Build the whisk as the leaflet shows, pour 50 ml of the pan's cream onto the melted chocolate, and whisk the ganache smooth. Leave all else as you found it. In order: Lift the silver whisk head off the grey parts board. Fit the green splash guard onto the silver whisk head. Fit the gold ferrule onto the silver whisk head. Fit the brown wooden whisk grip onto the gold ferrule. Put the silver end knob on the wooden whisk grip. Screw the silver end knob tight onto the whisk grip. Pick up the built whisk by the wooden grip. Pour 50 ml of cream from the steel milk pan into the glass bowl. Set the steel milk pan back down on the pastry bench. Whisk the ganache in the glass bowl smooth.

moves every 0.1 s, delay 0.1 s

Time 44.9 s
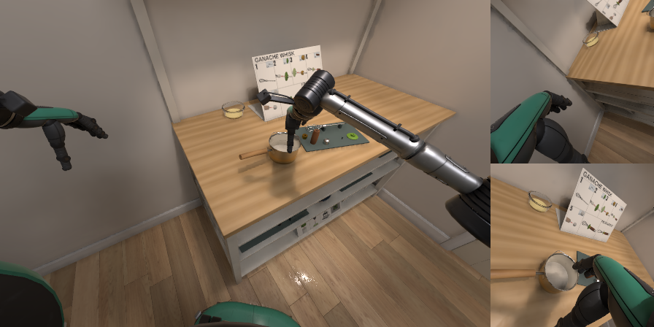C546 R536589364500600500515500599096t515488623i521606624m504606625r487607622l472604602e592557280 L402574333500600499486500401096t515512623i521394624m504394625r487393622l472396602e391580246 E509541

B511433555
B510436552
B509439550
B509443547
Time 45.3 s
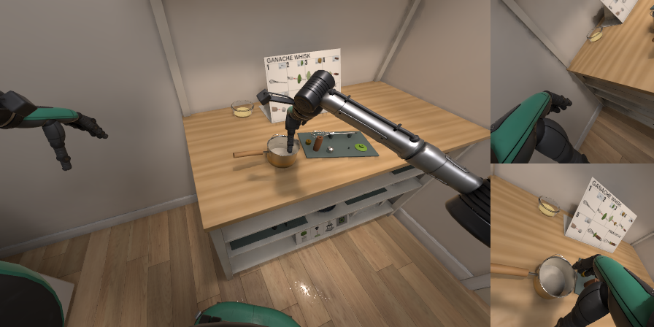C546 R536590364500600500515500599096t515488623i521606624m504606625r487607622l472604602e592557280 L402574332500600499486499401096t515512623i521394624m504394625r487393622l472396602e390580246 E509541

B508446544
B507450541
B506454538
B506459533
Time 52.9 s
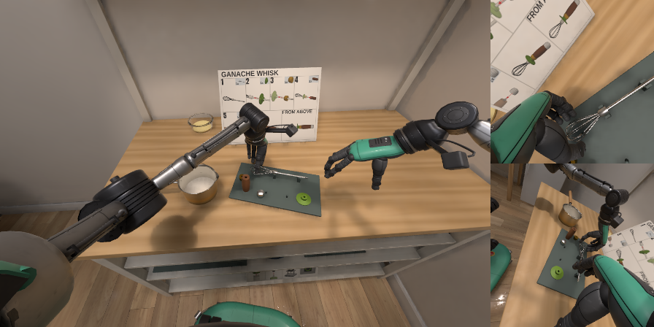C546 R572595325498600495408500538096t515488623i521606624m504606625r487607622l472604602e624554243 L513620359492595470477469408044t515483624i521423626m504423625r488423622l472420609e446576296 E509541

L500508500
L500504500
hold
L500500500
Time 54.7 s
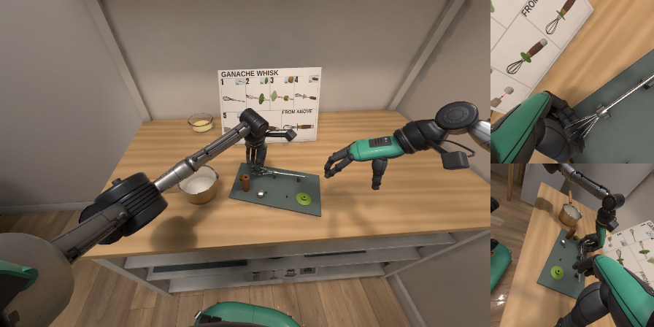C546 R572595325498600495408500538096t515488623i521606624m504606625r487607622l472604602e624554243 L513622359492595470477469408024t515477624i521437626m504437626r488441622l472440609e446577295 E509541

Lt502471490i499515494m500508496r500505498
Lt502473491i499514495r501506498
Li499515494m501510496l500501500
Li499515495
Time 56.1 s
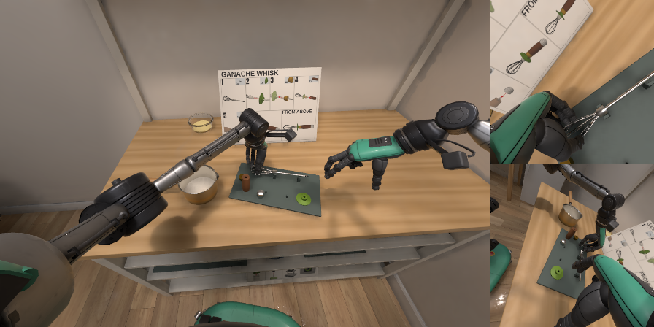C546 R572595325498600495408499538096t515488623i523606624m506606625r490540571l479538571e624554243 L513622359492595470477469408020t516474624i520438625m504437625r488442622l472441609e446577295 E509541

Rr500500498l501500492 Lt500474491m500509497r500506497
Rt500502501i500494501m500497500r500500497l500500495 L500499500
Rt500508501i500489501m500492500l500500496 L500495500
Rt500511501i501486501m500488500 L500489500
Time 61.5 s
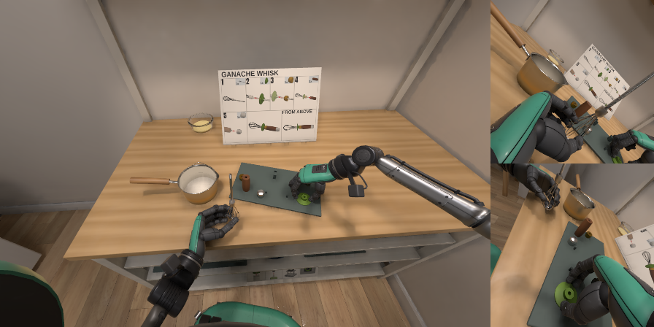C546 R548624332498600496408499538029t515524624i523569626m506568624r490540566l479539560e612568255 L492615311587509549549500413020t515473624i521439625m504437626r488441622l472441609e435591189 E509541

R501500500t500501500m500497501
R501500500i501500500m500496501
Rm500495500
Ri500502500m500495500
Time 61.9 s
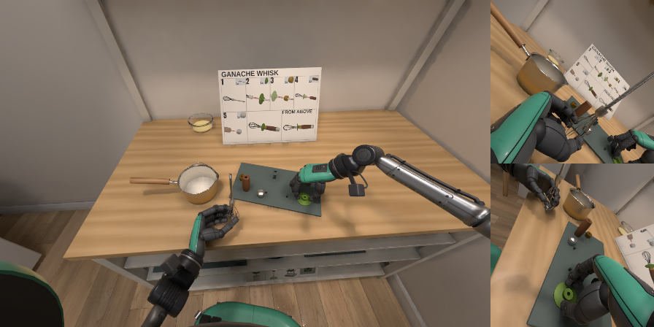C546 R549624332498600495408500538025t515524624i524564626m506565625r490540566l479539560e612568254 L492615310587509549549500413020t515473624i521439625m504437626r488441622l472441609e435591189 E509541

R501501499m500495500
Rm500495500
Rm500495500
Rm500495500 Lt502474491
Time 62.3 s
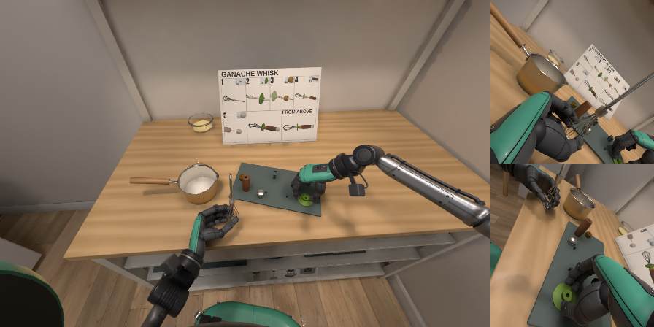C546 R549624331498600495408500538023t515524624i524565626m506560625r490540566l479539560e612568254 L492615310587509549549500413020t515473624i521439625m504437626r488441622l472441609e435591189 E509541

Rm500495500
Rt500501500m500495500
Rt500501500
Rm500496501
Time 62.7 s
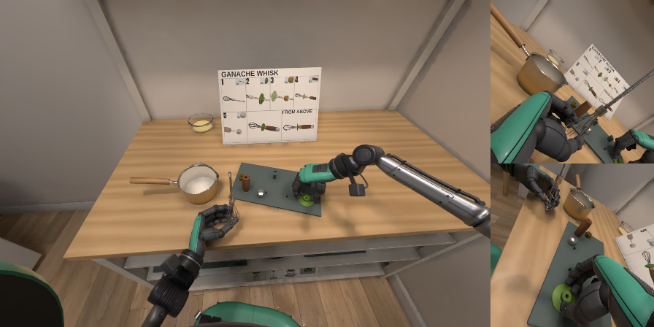C546 R549624331498600495408500538021t515523625i524565626m506554625r490540566l479539560e612568254 L492615310587509549549500413020t516473624i521438625m504437626r488442621l472441609e435591189 E509541

Rt500508499i500496499m500500499l500500499
Rt501514497i499493498m500498498r500500497l500500497
R500500500t501518496i499492498m500497498l501500497
R500499500t500514496r500500497
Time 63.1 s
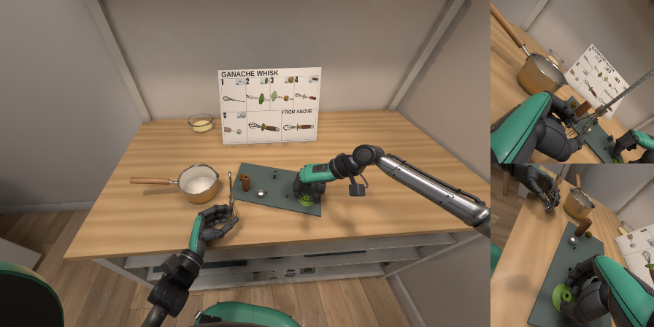C546 R549624331498600495408500538013t516528624i523560624m506552624r490540564l478539558e612568255 L492615310587509549549500413020t516473624i521438625m504437626r488442621l472441609e435591189 E509541

Rt500511497i500495499m500496499r500500497l501501497
Rt500508498
R500499500t500505499m499497499r500500497
Ri499496499r500501497l500500498
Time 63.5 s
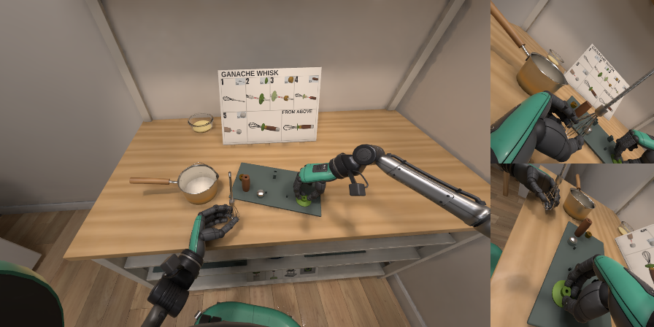C546 R549624331498600495408500538008t516532623i524560625m506550624r490540561l479540555e612568254 L492615310587509549549500413020t516473624i521438625m504437626r488442621l472441609e435591189 E509541

Rt500507498i499495498m500497499l500500498
Ri499495499r500501497l500501498
hold
hold
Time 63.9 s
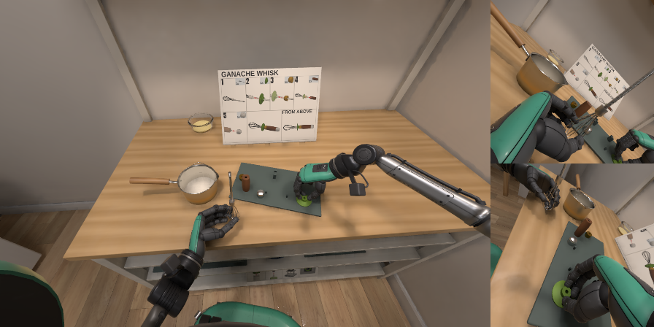C546 R549623331498600495408500538008t516531623i524559625m506550624r490541558l479541552e612568254 L492615310587509549549500413020t516473624i521438625m504437626r488442621l472441609e435591189 E509541

R500493500t501508498i499494498m499497499r500501499l500501499
R498486499
R492478499 Lt500474491i499516494r500505498
R484471498r499501499
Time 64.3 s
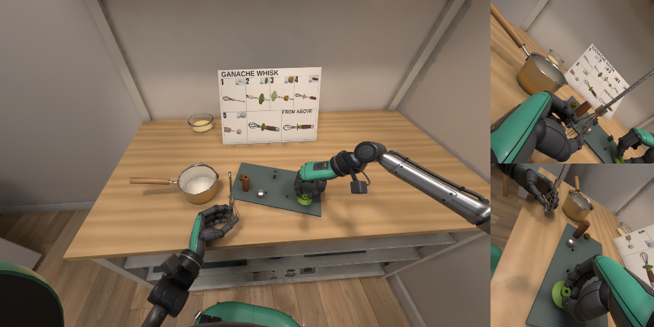C546 R548619331498600495408500538007t516531624i524559625m506549624r490542556l478542551e613566255 L492615310587509549549500413020t516473624i521438625m504437626r488442621l472441609e435591189 E509541

R474465497500499500500
R467463496
R464462496
R462462495500499500500
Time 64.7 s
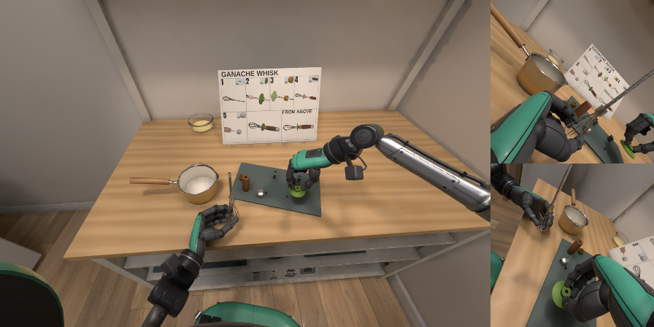C546 R536604330498600495407500537007t516531624i524559625m506548623r490543556l478542551e610563261 L492615310587509549549500413020t516473624i521439625m504437626r487442621l472441609e435591189 E509541

R462462495e487489522
R463461495501499500500
R463461496t502508498i499493497
R463462496
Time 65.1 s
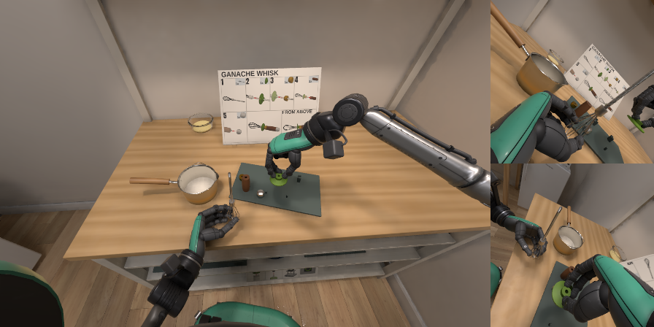C546 R520588328498600496407500536006t516532623i524559625m506548623r490543556l478542551e603559271 L492615310587509549549500413020t516473624i521439625m504437626r487442621l472441609e435591189 E509541

R462462495500499500500i498493498m500500501
R463463495
R465465493
R469469491t501509498i499491497m500499499
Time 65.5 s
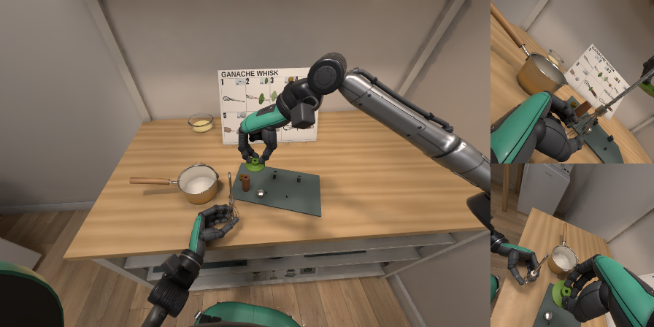C546 R504571326499600496406500535006t516532624i523560625m505548624r490543556l478542551e592552281 L492615310587509549549500413020t516473624i521439625m504437626r487442621l472441609e435591189 E509541

R477479490501499500500
R486488490
R494495493t502510498i498491497m500499500
Ri498490497
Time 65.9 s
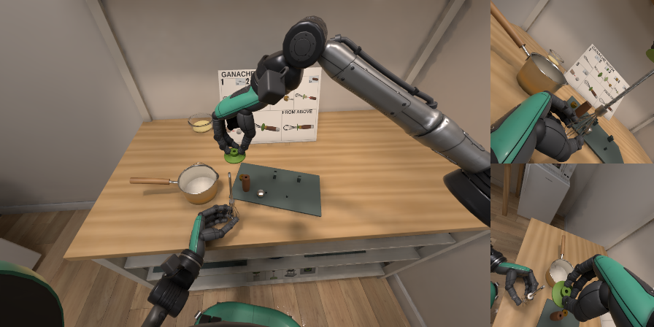C546 R495563321499600497406500535006t516532624i524559625m505547623r490543556l478542551e588549284 L492615310587509549549500413020t516473624i521439625m504437626r487442621l472441609e435591189 E509541

Lt499474491
Rt502511497m500498499
R500500499
R499501495498500502500t502512496i498489496
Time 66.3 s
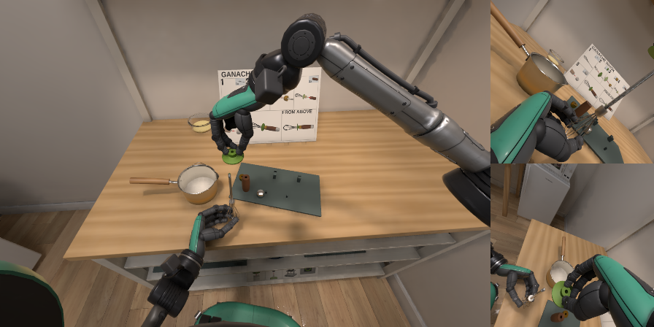C546 R495563321498600497406500535005t516532624i524559626m506546624r490543556l478542551e588549284 L492615310587509549549500413020t515473624i521439625m504437626r487442621l472441609e435591189 E509541

R499503491496500503500
R498505487495500503500t503512496e506504496
R498505485495500503500i497488495m500501500
R498505489496500503500t504512497
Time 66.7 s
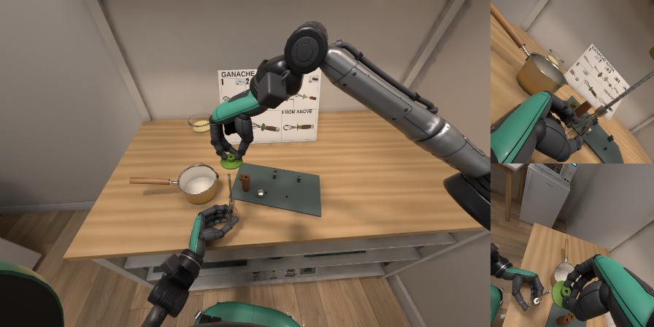C546 R494565317495599491406498535004t515533624i524559626m505545623r490543556l478542551e590551283 L492615310587509549549500413020t515473624i521439625m504437626r487442621l472441609e435591189 E509541

R499505493m500501501
R500503497499500501500
hold
hold
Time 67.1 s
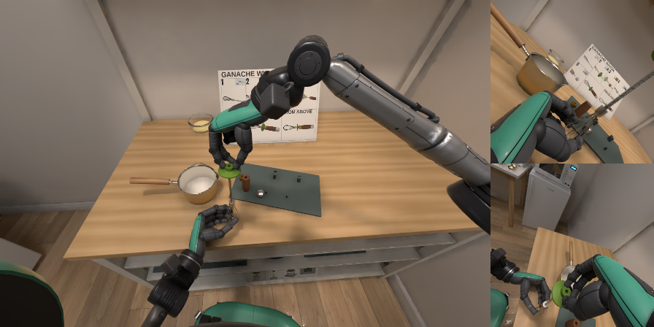C546 R493567314492599488406497535004t515532624i524559625m505545623r490543556l478542551e591553282 L492615310587509549549500413020t515473624i521439625m504437626r487442621l472441609e435591189 E509541

R500500499
hold
R499502499
R499504499
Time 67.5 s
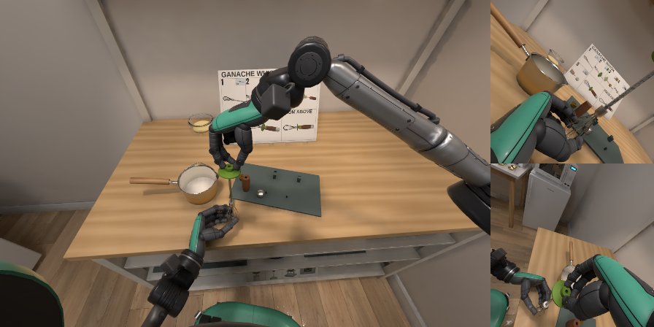C546 R493567314492599488406497535004t515532624i524559625m505545623r490543556l478542551e591553282 L492615310587509549549500413020t515473624i521439625m504437626r487442621l472441609e435591189 E509541

R500505499
R500505499
R500505499
hold
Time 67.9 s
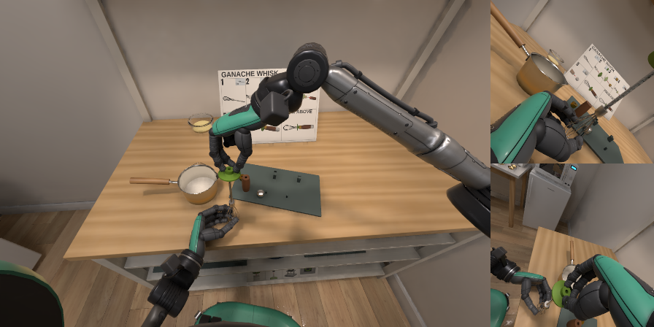C546 R493569313492599488406497535004t515532624i524559625m505545623r490543556l478542551e591554281 L492615310587509549549500413020t515473624i521439625m504437626r487442621l472441609e435591189 E509541

R500501500t504513496m501502501
hold
hold
R500500500 Lt501474492
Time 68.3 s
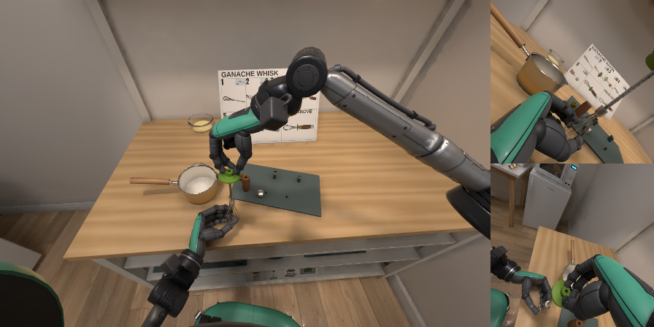C546 R493570313492599488406497535005t516533624i524559625m506546623r490543556l478542551e591555281 L492615310587509549549500413020t515473624i521439625m504437626r487442621l472441609e435591189 E509541

hold
R500502500
R500506500
R500511499
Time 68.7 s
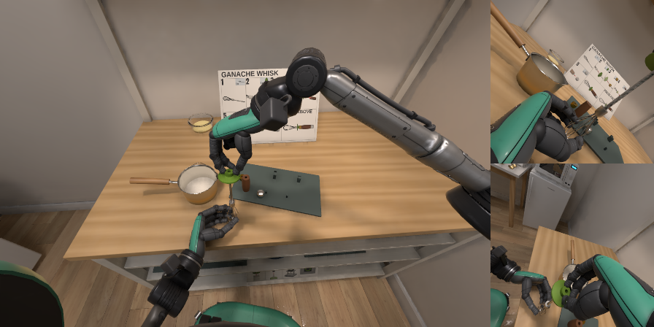C546 R493571313492599488406497535005t516533624i524559625m506546623r490543556l478542551e591555281 L492615310587509549549500413020t515474624i521439625m504437626r487442621l472441609e435591189 E509541

R500515499
R499521499m500503502
R499524500
R500524500
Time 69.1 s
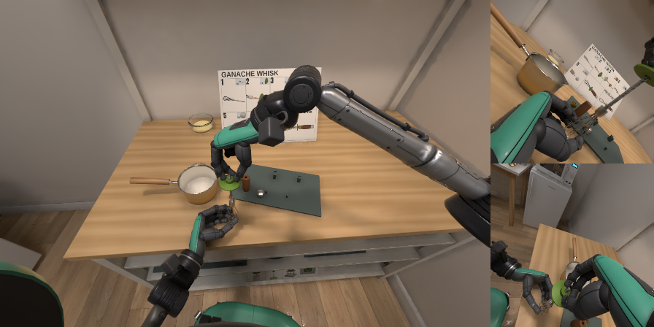C546 R493578313492599488406497535005t517533624i524560625m506546623r490543556l478542551e592559279 L492615310587509549549500413020t515474624i521439625m504437626r487442621l472441609e435591189 E509541

R500523500
R499519499t498504499i500500501m500495498
R500513499t498505499m500496497
R500507499t497495503i502505503m500503501r500498510l501497509 Lt503474491m500511495r501501500
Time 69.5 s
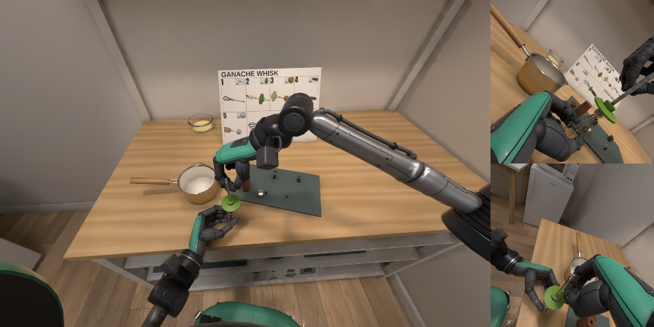C546 R493587313492599488406497535000t517541622i522552623m506546624r490543556l478542551e592563277 L492615310587509549549500413020t514474624i521439625m504437626r487444620l472441609e435591189 E509541

Rt498498502i501500501
R500500500t498500502i501498501m500503501
Rt499504500i500496500
Rt499502500i499500500m500499500
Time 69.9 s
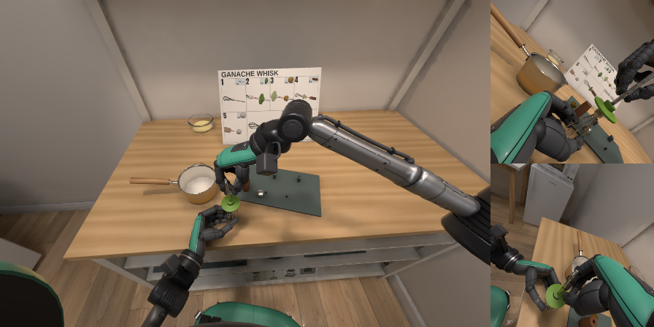C546 R493589313492599488406497535000t516539625i524553626m506550625r490541566l479539560e593563277 L492615310587509549549500413020t514474624i521439625m504437626r488444620l472441609e435591189 E509541

Rt500504498i499499499m500497499l500500499
Rt500501498i500501499m500499499
Rt500492500i501509501m500510500
Rt499483501i501513501m500516501
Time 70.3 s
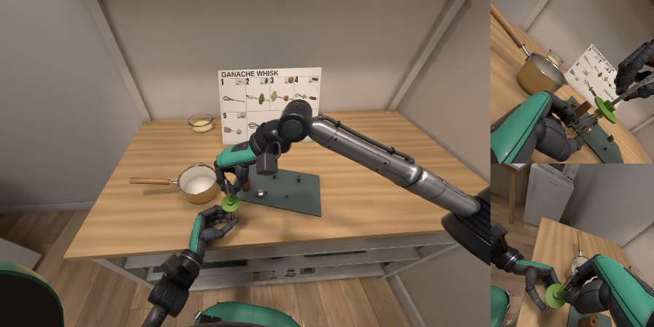C546 R493589313492599488406497535000t516541623i523554625m507550625r490541566l479539559e593563277 L492615310587509549549500413020t514474624i521439625m504437626r488444620l472441609e435591189 E509541

Rt499482501i500514500m500517500
Ri500511500m500513500 Lr500500501
Ri500507500
hold
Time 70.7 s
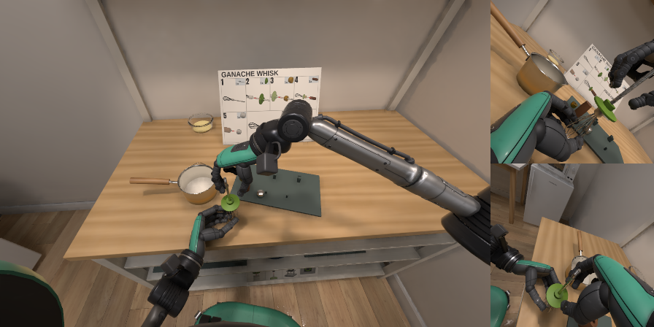C546 R493589313492599488406497535032t515523624i524570626m507570625r490541566l478539559e593563277 L492615310587509549549500413020t515473624i521439625m504437626r488444620l472441609e435591189 E509541

hold
hold
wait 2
R502499507
R505498515
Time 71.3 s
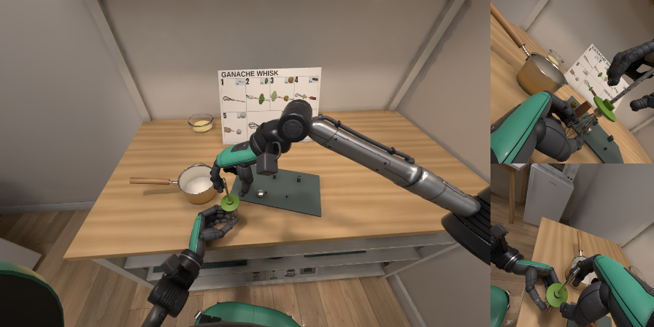C546 R493589313492599488406497535035t515521624i524572626m507571626r490541566l478539559e592563277 L492615310587509549549500413020t515473624i521439625m504437626r488444621l472441609e435591189 E509541

R508497522500499500500
R509499529500498500500
R507506535501495499500
R505515538502491499500 Lm501512494
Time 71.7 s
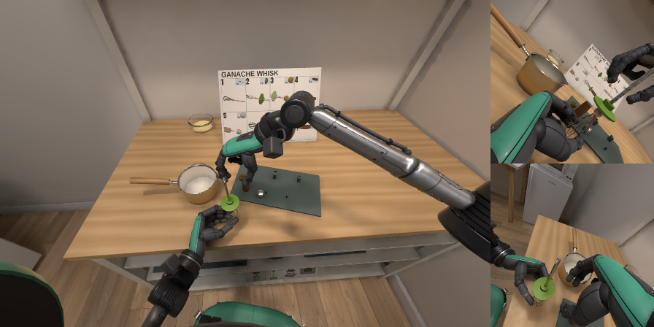C546 R496588324493599488405497532035t515521624i524572626m507571626r490541566l478539559e589562279 L492615311587509549549500413020t515473624i521439625m504437626r488444621l472441609e435591189 E509541

R503522541503487498500
R502526543504486498500
R501529541504486498500
R500530536504487498500
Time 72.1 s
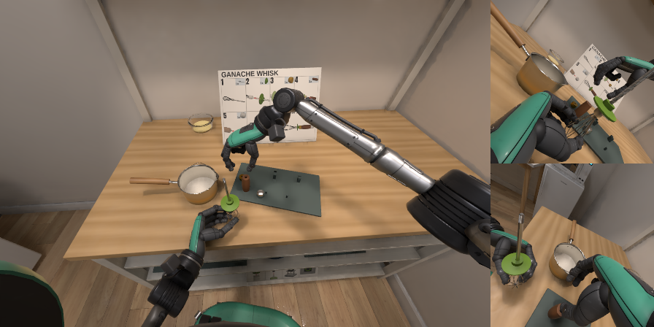C546 R498598342497600491401498514035t515521624i524572626m507571626r490541566l478539559e575562285 L492615310587509549549500413020t515473624i521439625m505437626r488444621l472441609e435591189 E509541

R500530526504490499500
R500529516503494499500
R501525507
R500518502
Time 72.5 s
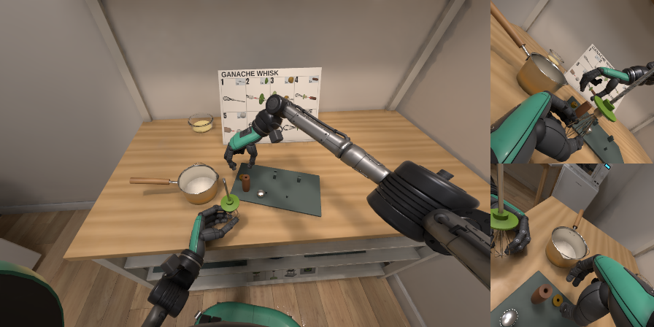C546 R498611352500600494400500501035t515521624i524572626m507571626r490541566l478539559e564562287 L492615310587509549549500413020t515473624i521439625m505437626r488444621l472441609e435591189 E509541

R500510500
hold
hold
hold
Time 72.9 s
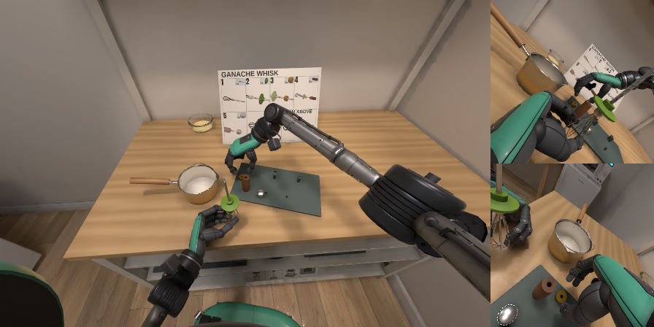C546 R498615353500600495400500501035t515521624i524572626m507571626r490541566l478539559e564563287 L492615310587509549549500413020t515473624i521439625m505437626r488444621l472441609e435591189 E509541

R500503500 Lt503474491r500499501
R500506500
R500509499
R501512499
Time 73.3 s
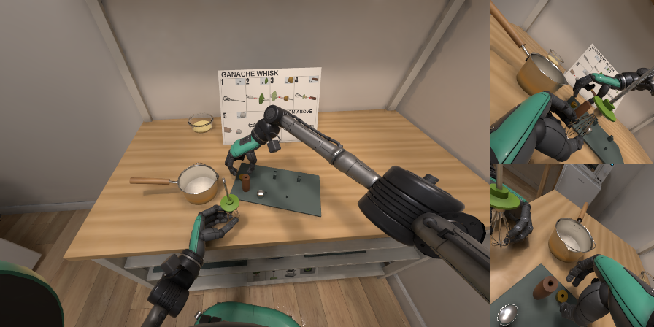C546 R498617353500600495400500501035t515521624i524572626m507571626r490541566l478539559e563564286 L492615310587509549549500413020t515473624i521439625m505437626r488444621l472441609e435591189 E509541

R501513500
R500512500
R500510500
R500507500
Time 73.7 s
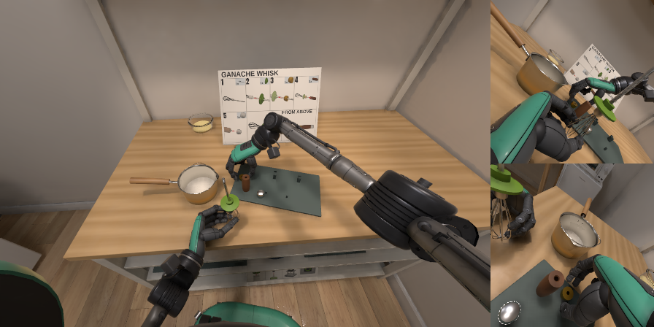C546 R498623353500600495400500501035t515521624i524572626m507571626r490541566l478539559e562566286 L492615310587509549549500413020t515473624i521439625m505437626r488444621l472441609e435591189 E509541

R500503500
hold
Lm500513493
hold
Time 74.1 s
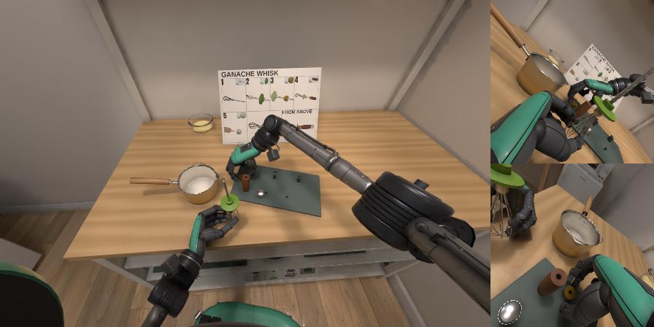C546 R498624353500600495400500501035t515521624i524572626m507571626r490541566l478539559e561566286 L492615310587509549549500413020t515473624i521439625m505437626r488444621l472441609e435591189 E509541

Rt500504500i500496500m500497500
Rt500506500i500494500m500494500
Rt500506500i500494500
Rt500505500i500494500m500494500
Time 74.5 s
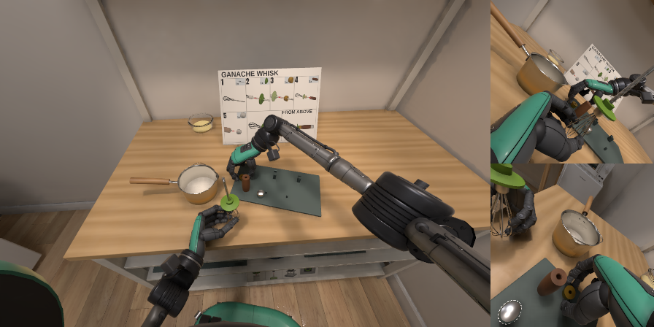C546 R498624353500600495400500501025t515527624i524567626m507566626r490541566l478539559e561566286 L492615310587509549549500413020t516473624i521439625m504437626r488445621l472441609e435591189 E509541

Rt500504500i500494500m500494500
Rt500504500i500494500m500494500
Rt500499500i500493500m500499500
Rt500503499i499498499m500498499
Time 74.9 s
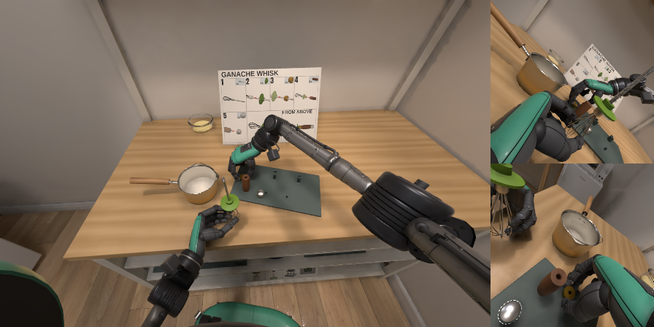C546 R498624353500600495400500501018t515528625i524560626m507562626r490541566l478539559e561566286 L492615310587509549549500413020t516473624i521439625m504437626r488445621l472441609e435591189 E509541

Rt501509498i499497499m499496498r500500499
Rt501513497i499497498m499494498r500500497l501500497
Ri499495498
Ri499494498m500494498r500500497
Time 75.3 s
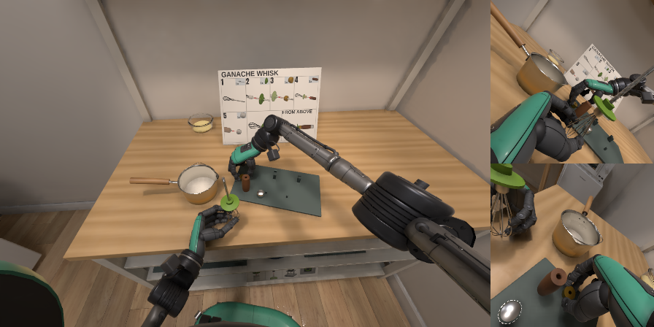C546 R498624353500600495400500501016t515530624i524560626m506561626r490541563l479539557e561566286 L492615310587509549549500413020t516473624i521439625m504437626r488445621l472441609e435591189 E509541

Rr500500497l501501497
hold
Rr500500497
R500499499r500501497l500500498
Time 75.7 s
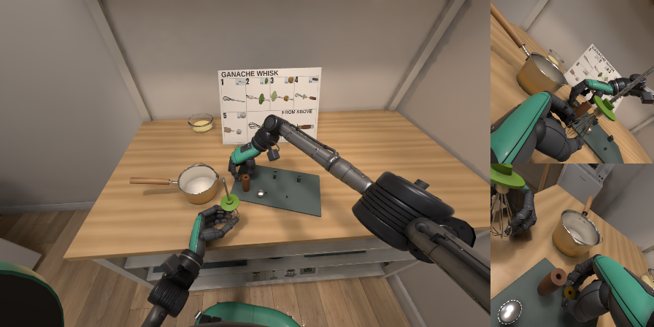C546 R498624353500600495400500501016t515530625i524560625m506561626r490540560l479540554e561566286 L492615310587509549549500413020t516473624i521439625m504437626r488445621l472441609e435591189 E509541

R500493499
R499486499e506493503
R497474498r500501498l500501499
R496465495500501500500
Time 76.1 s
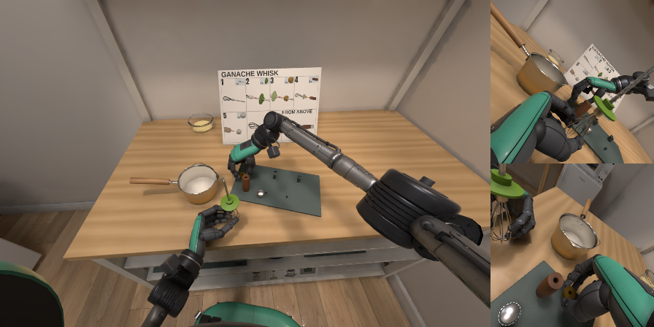C546 R498618352500600495400500501016t515530625i524560625m506561626r490541558l479540552e564564286 L492615310587509549549500413020t516473624i521439625m504437626r488445621l472441609e435591189 E509541

R495458490501503500500 Lr500498502
R495454483501506499500r500501499l500501499
R497455475502510499500t500512497
R500457470503513498500t501514496i499494498m500493497e535490494
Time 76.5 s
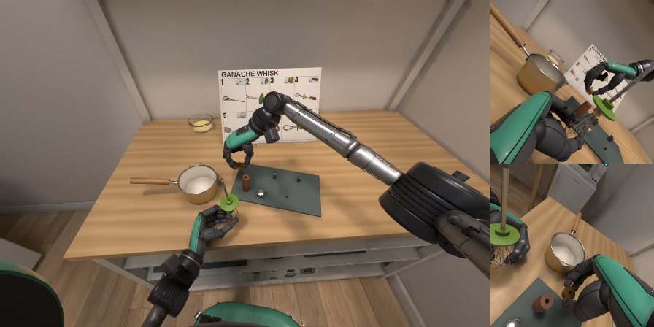C546 R496599345501600498401501510015t515530625i524560625m506561626r490543556l478541551e575561286 L492616310587509549549500413020t516474624i521439625m504437626r488445621l472441609e435591189 E509541

R501459466502514498500t501515496i499493498e532487494
R499459465502513499500m500492497
R494458468502511499500
R490457471501508499500
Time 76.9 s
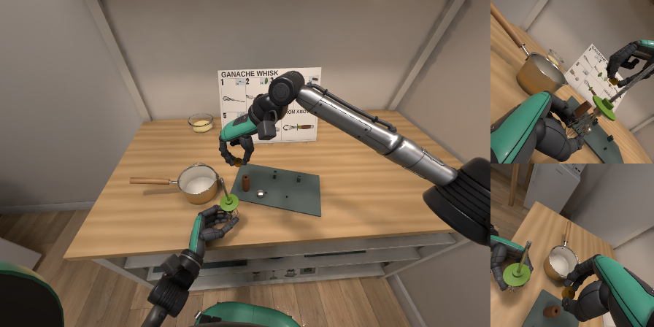C546 R495581331503600502404502529015t515530624i524560626m507561626r490543556l478541551e586555284 L492615311587509549549500413020t516474624i521439625m504437626r488445621l472441609e435591189 E509541

R486460474500505499500
R484465477500503499500
R487475480
R491486484 Lt501473491m500514492
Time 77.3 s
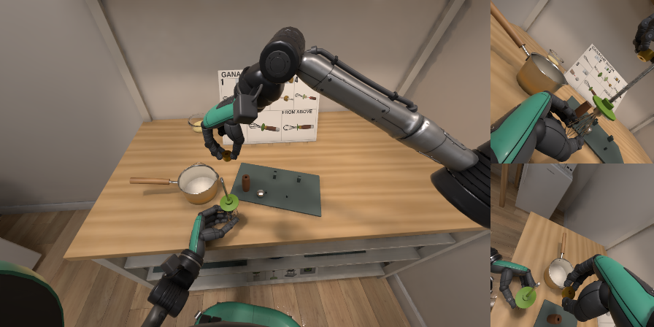C546 R489566320504600502406503535015t515530624i524560626m507561626r490543556l478541551e584548286 L492615310587509549549500413020t516474624i521439625m504437626r488445621l472441609e435591189 E509541

R496495491
hold
hold
hold
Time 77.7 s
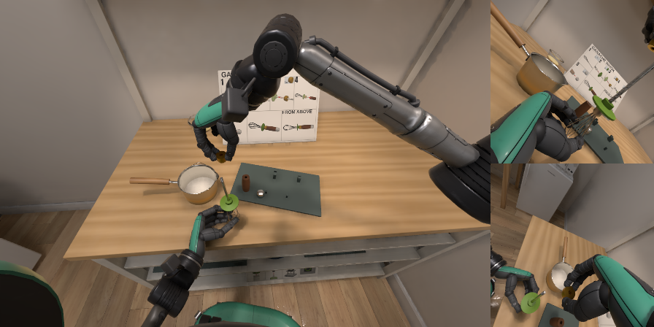C546 R488565318504600502406503534015t515530624i524560626m507561626r490543556l478541551e583548287 L492615310587509549549500413020t516474624i521439625m503437626r488445621l472441609e435591189 E509541

R499500494499500500500
R499501487498501500500
R500503482497501499500
R500504480497500498500
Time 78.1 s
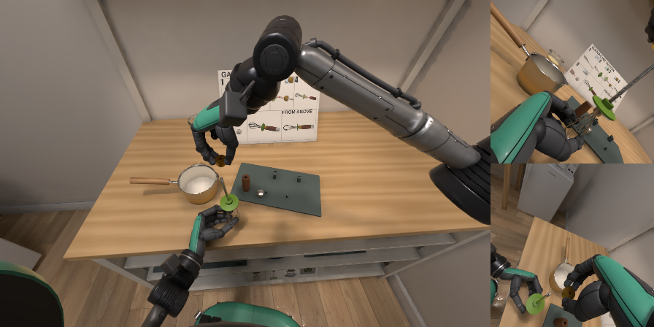C546 R488565313505600499406504535015t515530624i524560626m507561626r490543556l478541551e584548286 L492615310587509549549500413020t516474624i521439625m503437626r488445621l472441609e435591189 E509541

R499504485497500499500
R499504491e502499499
R500503496
hold
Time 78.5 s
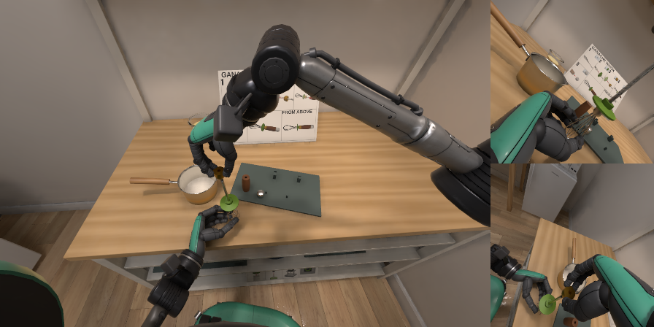C546 R488567309505600497407506535015t515530624i524560626m507561626r490543556l478541551e584548286 L492616311587509549549500413020t516474624i521439625m503437626r488445621l472441609e435591189 E509541

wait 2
R500500500
R500501500
R500503500
R501504500
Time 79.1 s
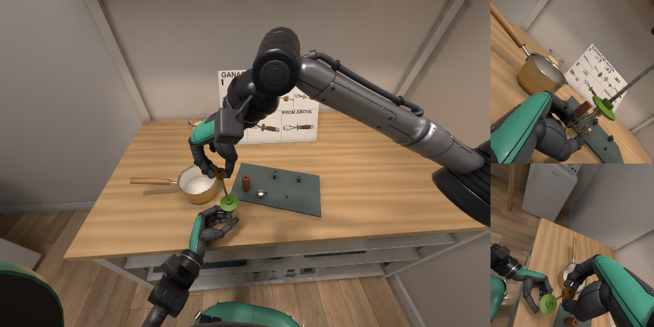C546 R488568309505600497407506535015t515530624i524560626m507561626r490543556l478541551e585549286 L492616311587509549549500413020t516474624i521439625m503437626r488445621l472441609e435591189 E509541

R501505500
R500505500
R500503500
R500502500
